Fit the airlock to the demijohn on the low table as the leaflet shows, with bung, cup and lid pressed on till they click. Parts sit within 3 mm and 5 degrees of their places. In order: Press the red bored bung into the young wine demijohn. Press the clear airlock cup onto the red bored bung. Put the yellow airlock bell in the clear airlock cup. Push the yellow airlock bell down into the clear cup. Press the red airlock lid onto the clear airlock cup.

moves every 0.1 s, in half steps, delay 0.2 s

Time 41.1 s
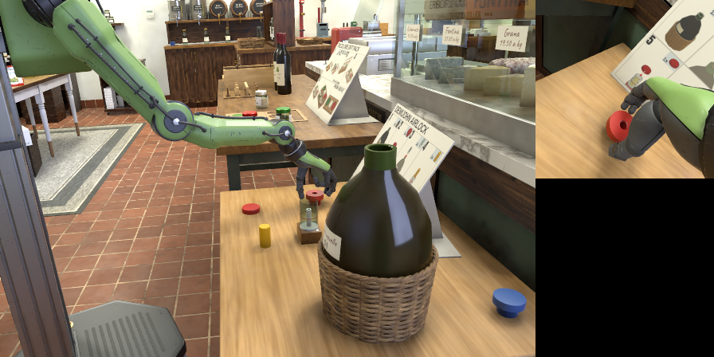C520 R533618533500600500597500526061t515509625i524585626m506585625r490540566e445553496

Rt500510500i500488500m500488500
Rt500502499i500499499m500499499
Rt501510498i499497499m500497498r500500498
Rt501519496i499495498m500495497r500500497
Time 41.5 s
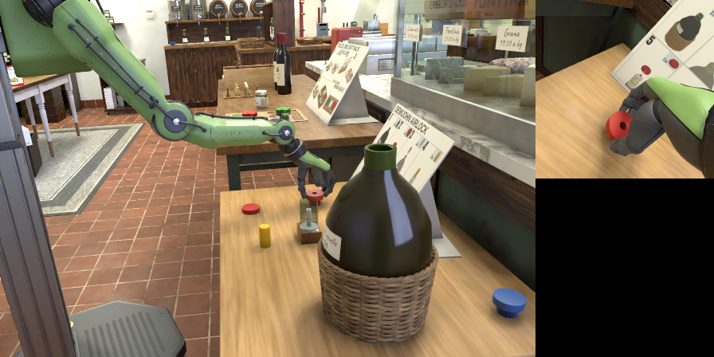C520 R533618533500600500597500526046t515514625i524575626m506575626r490540566e445553496

Rt501520497i499492499m500492498
Rt501519497i499490499m500490498r500500497
Rr500500497
Rm499489498
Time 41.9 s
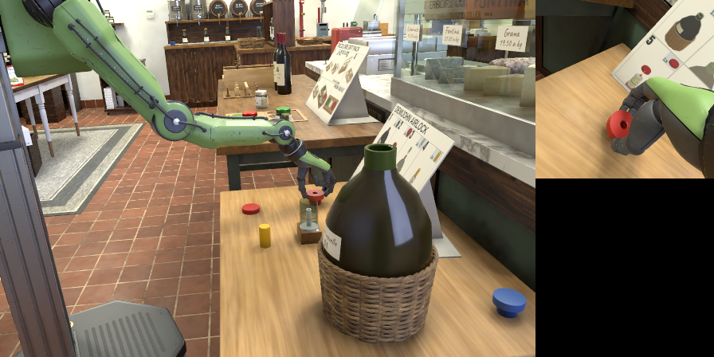C520 R533618533500600500597500526044t515517624i524576625m506577625r490540563e445553496

Ri499490498r500500497
hold
R501488494500502500500r500501497
R502468484502506500500
